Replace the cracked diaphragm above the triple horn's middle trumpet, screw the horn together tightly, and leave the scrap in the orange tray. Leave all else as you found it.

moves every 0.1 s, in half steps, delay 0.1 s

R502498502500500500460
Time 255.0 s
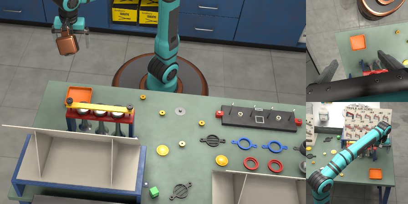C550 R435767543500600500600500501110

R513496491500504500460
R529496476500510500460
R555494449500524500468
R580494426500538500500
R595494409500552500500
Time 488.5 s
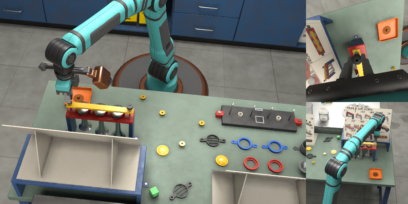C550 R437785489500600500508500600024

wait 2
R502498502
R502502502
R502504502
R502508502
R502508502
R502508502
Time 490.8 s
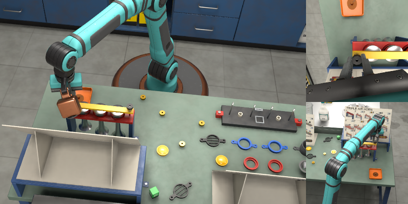C550 R437789489500600500600500505024

R502498502500644500500
R502498502500644500500
R502498502500644500500
R502498502500644500500
R502498502500644500500
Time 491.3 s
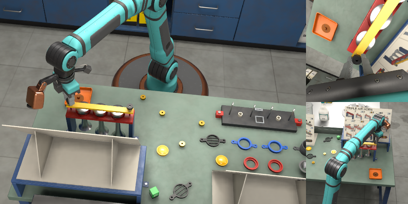C550 R437789489500600500555500417024

R502498502500644500500
R502498502500644500500
R502498502500644500500
R502498502500642500500
R502498502500642500500
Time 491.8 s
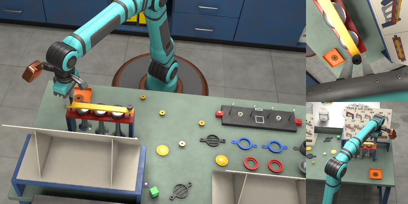C550 R437789489500600500456500410024

R502498502500642500500
R502498502500644500500
R502498500500640500500
R502498500500614500500
R502498500500580500500
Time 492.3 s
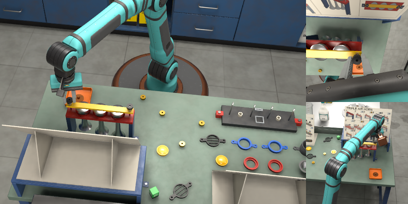C550 R437789489500600500400500492024

R502498500500542500500
R502498502500518500510
R502498502500506498509
R502498502
hold
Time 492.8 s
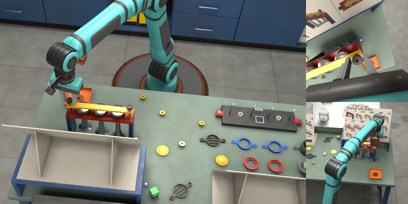C550 R437789489500600500404500528033

hold
hold
R502496502498452500500
R502496502498406500500
R502496502500368500500
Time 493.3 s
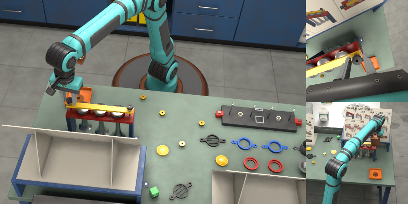C550 R437789489501600500402501517033

R502496502500358502500
R502498502500358502500
R504498502498356500500
R504496502500356500500
R502496502500356500500
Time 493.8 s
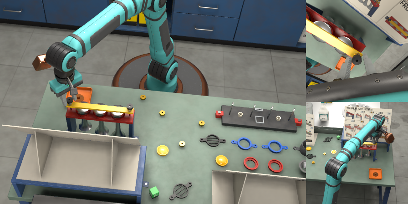C550 R437789489501600500433501425033

R502496502498356502500
R502498502498358500500
R502496502498358500500
R502496502500358500500
R502496502498356500500
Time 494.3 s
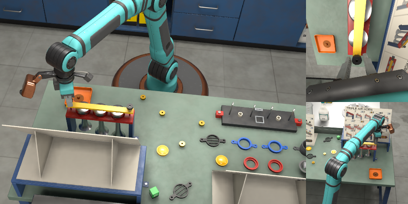C550 R437789489500600501530500405033

R502498502498356500500
R502498502498356500500
R502498502498356500500
R502496502500356500500
R502496502500356500500
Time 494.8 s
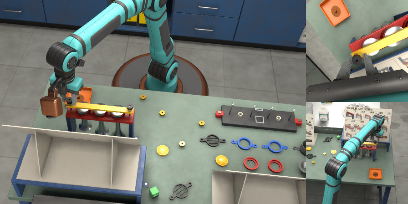C550 R437789489500600500598500478033

R502496502500358500500
R502496502500358498500
R502496502500358498500
R502496502500356498500
R502498502500356500500
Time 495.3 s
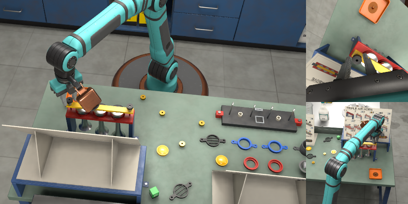C550 R437789489500600500569500572033

R502496502500356500500
R502496502500356500500
R502496502500358500500
R502498502500360500500
R502498502502392500500
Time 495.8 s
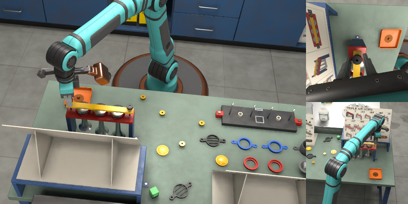C550 R437789489500600499472501596033

R502496502502436500482
hold
hold
hold
hold
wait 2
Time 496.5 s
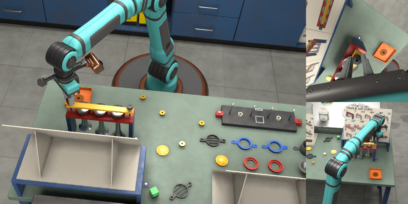C550 R437789489500600500439500579024

hold
hold
R504496502
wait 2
R504496502500546500500
R504496502500592500500
R502496502500632500500
R502496502500642500500
R504496502500644500500
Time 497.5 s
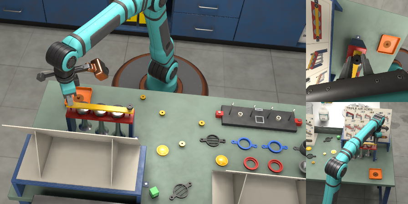C550 R437789489500600500474500597024

R504496502500644500500
R504496502500644500500
R504496502500644500500
R504496502500642500500
R504496502500642500500
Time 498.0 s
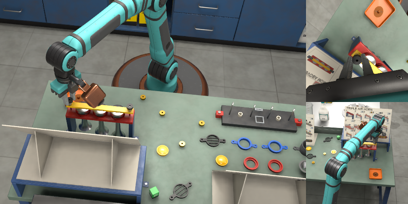C550 R437789489500600500570500571024

R504496502500644500500
R502496502500644500500
R502496502500644502500
R502496502500644502500
R502496502500644502500
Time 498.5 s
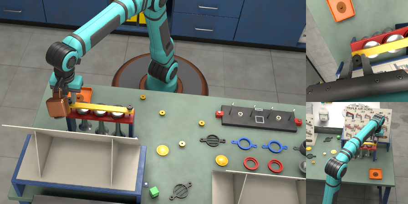C550 R437789489500600500597500476024

R502496502500644502500
R502496502500642500500
R502496502502642500500
R502496502502644500500
R502496502502644500500
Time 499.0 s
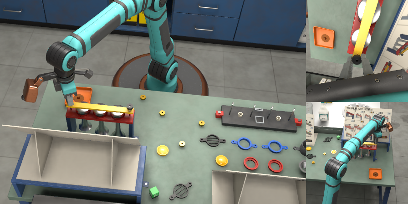C550 R437789489500600500529499404024

R502496502502644500500
R502496502502644500500
R502496502502644500500
R502496502502644500500
R504496502502642500500
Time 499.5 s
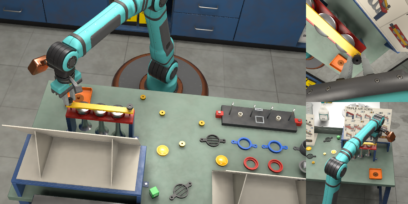C550 R437789489500600499432499427024

R504496502500642498500
R504496502500638498500
R502496502500608498500
R502496502500564498510
R502496502500524498509
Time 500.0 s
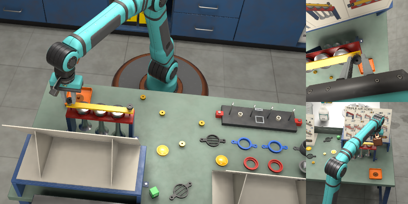C550 R437789489500600500402500517024

hold
hold
hold
hold
R504496502500454500500
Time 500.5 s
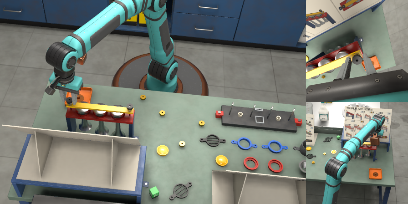C550 R437789489500600500404500528033

R504496502500408500500
R502496502500368500500
R502498502500358502500
R502498502500356502500
R504498502498356502500
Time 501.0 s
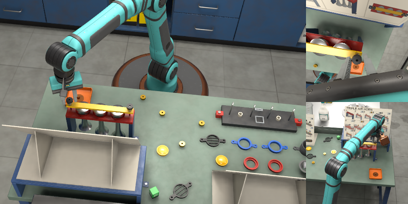C550 R437789489500600500409501458033

R502496502498356500500
R502496502500356500500
R502496502500358500500
R502498502500358500500
R502498502498358500500
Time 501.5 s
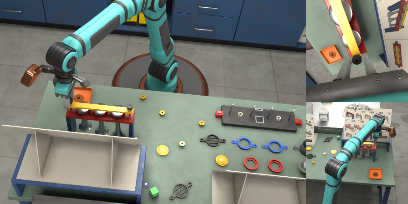C550 R437789489500600501490501401033

R502498502498356500500
R502496502498356500500
R502496502498356500500
R502496502498356500500
R502496504500356500500
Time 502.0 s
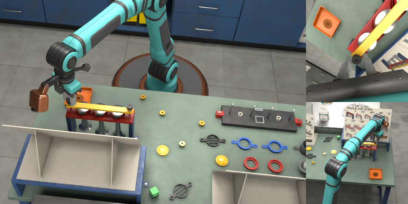C550 R437789489500600500580500441033

R502496502500356500500
R502498502500358500500
R502498502500358498500
R502498502500358498500
R502496502500356498500
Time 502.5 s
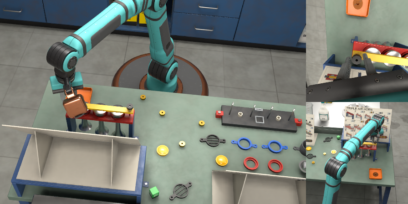C550 R437789489500600500592500539033

R502496502500356500500
R502496502500356500500
R502496502500356500500
R502498502500356500500
R502498502500358500500
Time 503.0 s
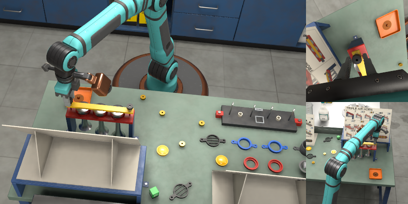C550 R437788489500600500513500599033

R502498502500362500500
R502496502502392500500
R502496502502436500482
hold
hold
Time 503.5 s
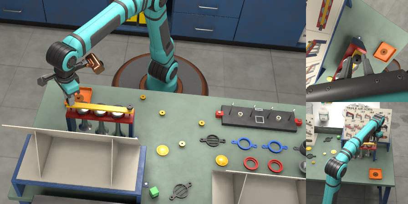C550 R437789489500600500439500579024

hold
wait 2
R502498502500546500500
R502498502500592500500
R502498502500632500500
R502498502500642500500
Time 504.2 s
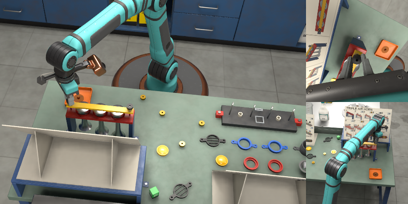C550 R437789489500600500455500590024

R502498502500644500500
R502498502500642500500
R502498502500642500500
R502498502500642500500
R502498502500644500500
